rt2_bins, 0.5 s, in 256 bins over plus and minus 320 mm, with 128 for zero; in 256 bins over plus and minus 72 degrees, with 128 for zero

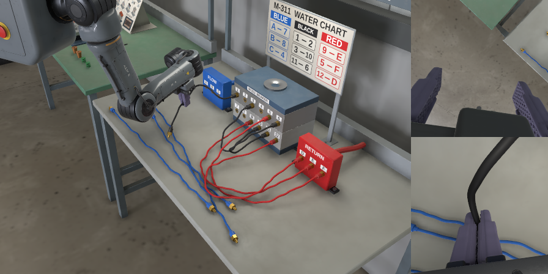R 450 -277 912, 20 -3 -98, -20 -98 -1, 6. L 535 396 1439, 0 0 -100, 0 -100 0, 94. Base. Camera -764 -975 1771, 72 36 -59, 44 -90 -1

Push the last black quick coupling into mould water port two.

0 136 136 131 128 128 61 240 128 128 128 128 128 128 0 128 128 128
